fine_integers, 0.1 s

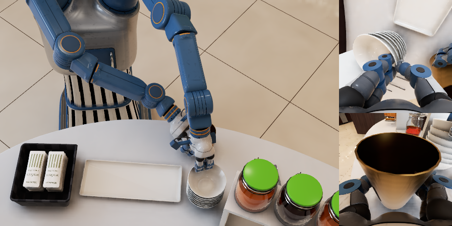R 600 358 56, 65 68 -34, 72 -69 0, 66, tips 0 -45 115, 15 44 117, -15 43 117. L 725 335 135, 36 6 -93, -92 -16 -36, 0, tips 0 10 115, 15 -9 119, -15 -9 119. Camera 1421 135 1436, -56 8 -82, 11 99 2
59984,35816,5563,-20802,-8823,-14557,6591,0,-4506,11542,1530,4383,11728,-1529,4307,11737,72536,33475,13509,-21749,18267,-3440,0,0,1011,11458,1464,-906,11941,-1457,-942,11948

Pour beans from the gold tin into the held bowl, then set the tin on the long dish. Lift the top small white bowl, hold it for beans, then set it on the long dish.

59999,35807,5576,-20801,-8815,-14556,5101,0,-2005,10784,1530,2174,11235,-1529,1994,11142,72493,33472,13455,-21777,18287,-3407,0,0,-975,9768,1507,994,10601,-1497,964,10613
